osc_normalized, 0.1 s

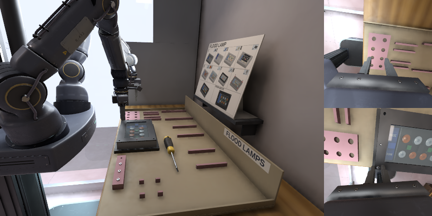R 299 115 73, -1 0 -100, 20 -98 0, 17. L 341 292 121, -1 0 -100, 100 3 -1, 38. Base. Camera 369 -672 365, 15 94 -30, 99 -15 2

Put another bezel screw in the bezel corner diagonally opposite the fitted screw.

[0.002, -0.082, 0.038, 0.000, 0.000, 0.097, 0.64, -0.012, -0.038, 0.006, 0.011, -0.006, 0.260, 0.63, 0.000, 0.000, 0.000]
